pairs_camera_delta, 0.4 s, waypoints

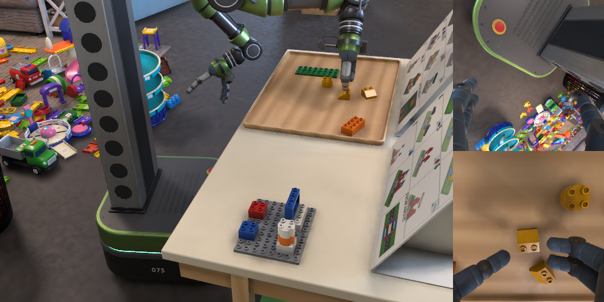R 330 -181 1466, 5 83 55, 26 -55 80, 42, tips 0 -30 129, 12 29 131, -12 29 130. L -72 -211 1981, -45 76 47, -83 -15 -54, 126, tips 0 75 145, 12 -74 147, -12 -74 147. Base. Camera 1478, -6 -83 -56

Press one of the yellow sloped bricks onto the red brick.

R: position x=+1 y=+2 z=+3 rotation rx=+0.2 ry=+0.0 rz=-0.1 grip=+1 thumb thumb_x=+0 thumb_y=+0 thumb_z=-1 index index_x=+0 index_y=+1 index_z=+0 middle middle_x=+0 middle_y=+0 middle_z=+0 | L: position x=+0 y=+0 z=+0 | base forward=+0 left=+0 turn_left=+0.0
